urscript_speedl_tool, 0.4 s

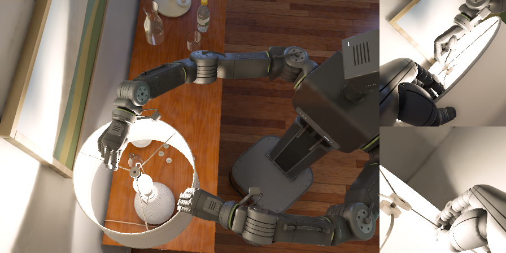R -197 887 226, -20 70 -69, -26 -72 -65, 0, tips 14 38 103, 19 44 104, 4 42 104, -9 36 47, -18 35 42. L 5 891 142, -48 86 17, 79 51 -35, 3, tips 13 -31 104, 18 -49 106, 3 -46 105, -11 -51 102, -23 -58 92. Camera 1554, 1 93 36, 100 -1 0

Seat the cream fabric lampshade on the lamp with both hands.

speedl(in_tool([0.006, 0.000, 0.001, 0.00, 0.00, 0.00]), a=5) # right
rq_move(255) # right
set_thumb([0.000, 0.000, 0.000]) # right
set_index([0.000, 0.000, 0.000]) # right
set_middle([0.000, 0.000, 0.000]) # right
set_ring([0.000, 0.000, 0.000]) # right
set_little([0.000, 0.000, 0.000]) # right
speedl(in_tool([0.000, 0.006, -0.003, 0.00, 0.00, 0.00]), a=5) # left
rq_move(255) # left
set_thumb([0.000, 0.000, 0.000]) # left
set_index([0.000, 0.000, 0.000]) # left
set_middle([0.000, 0.000, 0.000]) # left
set_ring([0.000, 0.000, 0.000]) # left
set_little([0.000, 0.000, 0.000]) # left
